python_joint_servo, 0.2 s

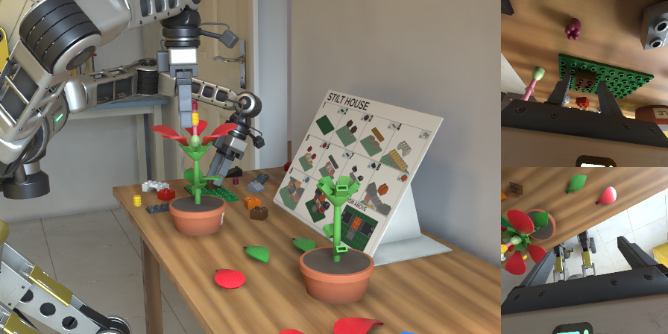R joints 143 42 -111 104 -49 98 -123, 363 -177 280, 0 0 -100, 0 -100 0, 110. L joints 99 43 -113 74 -60 97 -139, 441 274 32, -45 -12 -88, 25 -97 0, 47. Torso joints 220. Base. Camera 338 -1297 475, 12 96 -26, 99 -13 -2
right.servo_j([2.496, 0.733, -1.933, 1.808, -0.862, 1.710, -2.143])
right.gripper.move(0.110)
left.servo_j([1.732, 0.753, -1.973, 1.289, -1.049, 1.692, -2.424])
left.gripper.move(0.047)
torso.move(0.220)
base.move(0.000, 0.000, 0.000)

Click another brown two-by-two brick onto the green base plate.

left.servo_j([1.779, 0.744, -1.964, 1.296, -1.016, 1.711, -2.358])
